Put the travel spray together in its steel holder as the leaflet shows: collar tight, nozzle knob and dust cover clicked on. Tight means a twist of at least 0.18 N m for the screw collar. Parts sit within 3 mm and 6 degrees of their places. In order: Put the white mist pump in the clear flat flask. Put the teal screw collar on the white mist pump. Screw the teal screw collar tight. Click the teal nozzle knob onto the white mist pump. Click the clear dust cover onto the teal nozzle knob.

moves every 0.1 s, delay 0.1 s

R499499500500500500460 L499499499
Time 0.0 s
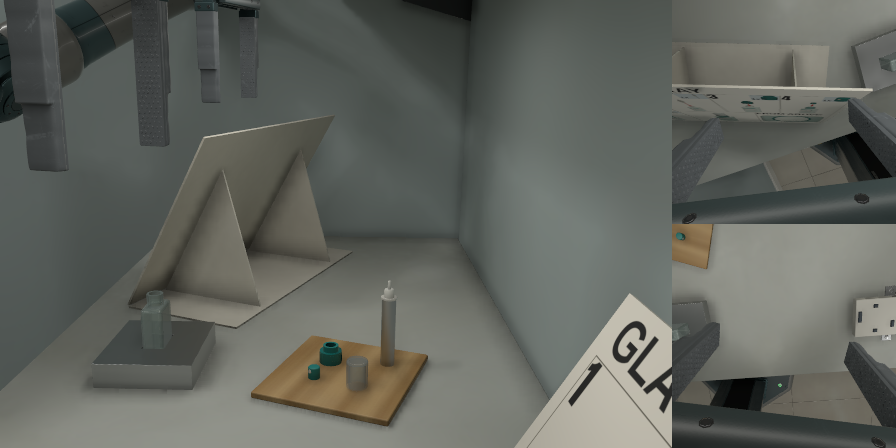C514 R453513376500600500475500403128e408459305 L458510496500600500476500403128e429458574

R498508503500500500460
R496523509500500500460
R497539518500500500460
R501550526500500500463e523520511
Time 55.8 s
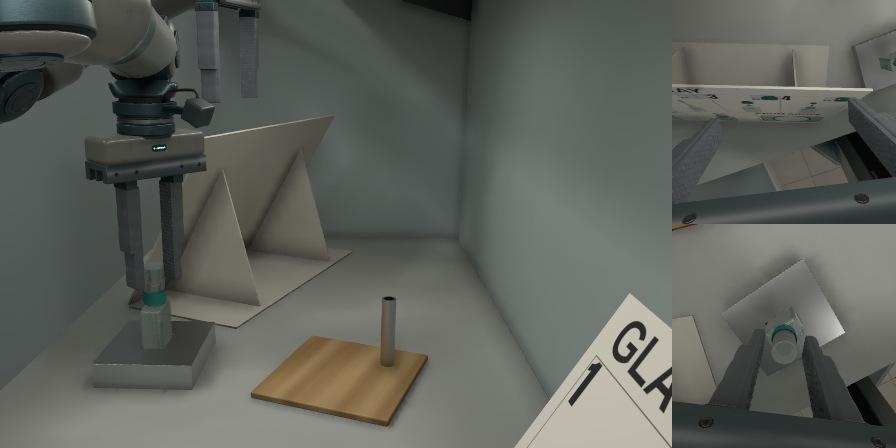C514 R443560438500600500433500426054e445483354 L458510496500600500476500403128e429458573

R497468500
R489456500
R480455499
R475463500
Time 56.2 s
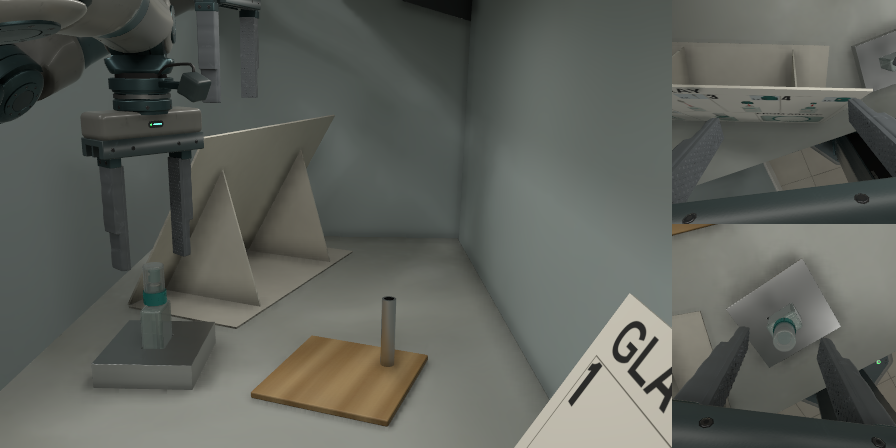C514 R441550438501600500433500426070e443475353 L458510496500600500476500403128e429458573

R476474500
R483486500
hold
hold
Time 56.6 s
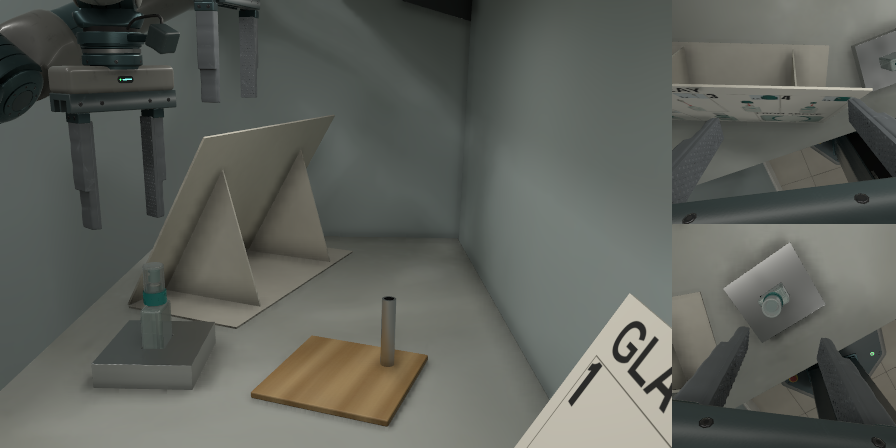C514 R434541438501600500433500426070e442470354 L458510496500600500476500403128e429458573

hold
hold
hold
hold
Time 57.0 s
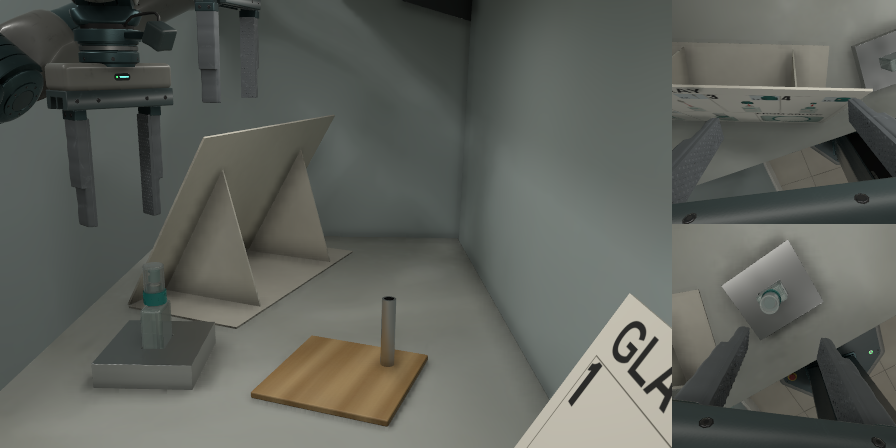C514 R434541438500600500433500426070e442470354 L458510496500600500476500403128e429458573

hold
hold
hold
hold
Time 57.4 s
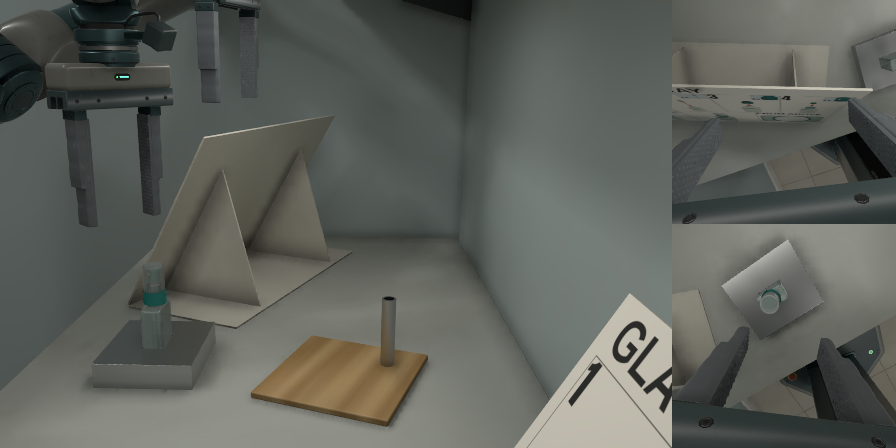C514 R434541438500600500433500426070e442470354 L458510496500600500476500403128e429458573

done
